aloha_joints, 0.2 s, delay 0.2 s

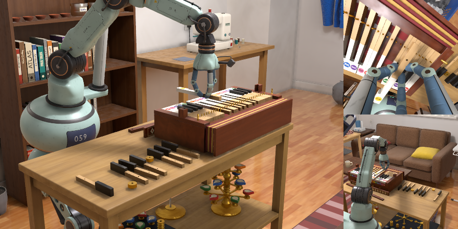R joints -23 27 74 -5 68 114, 516 212 173, 0 0 -100, 0 -100 0, 16, tips 0 -15 148, 14 10 148, -13 10 148. Torso joints 162. Base. Camera 1543 -1056 602, -66 69 -30, 73 69 -1
[-0.396, 0.479, 1.300, -0.085, 1.187, 1.994, 0.11, 0.000, -0.015, 0.148, 0.014, 0.010, 0.148, -0.013, 0.010, 0.148, 0.162, 0.000, 0.000, 0.000]

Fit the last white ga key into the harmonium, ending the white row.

[-0.417, 0.547, 1.254, -0.086, 1.160, 2.016, 0.01, 0.000, 0.007, 0.136, 0.007, -0.005, 0.141, -0.007, -0.005, 0.141, 0.162, 0.000, 0.000, 0.000]
